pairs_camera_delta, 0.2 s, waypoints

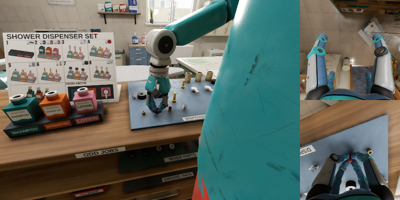R 26 30 431, 0 85 52, -60 -42 68, 9, tips 0 -11 124, 12 0 124, 0 11 124, -12 0 123. L -456 35 -144, 0 86 51, 53 -44 73, 126, tips 0 73 123, 73 0 123, 0 -73 123, -73 0 123. Base. Head -58 31. Camera 279, 0 -86 -52

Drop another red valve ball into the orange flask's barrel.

R: position x=-1 y=-2 z=-1 grip=-9 thumb thumb_x=+0 thumb_y=+4 thumb_z=-3 index index_x=-6 index_y=+0 index_z=-4 middle middle_x=+0 middle_y=-7 middle_z=-4 ring ring_x=+6 ring_y=+0 ring_z=-3 | L: position x=+0 y=+0 z=+0 | base forward=+0 left=+0 turn_left=+0.0
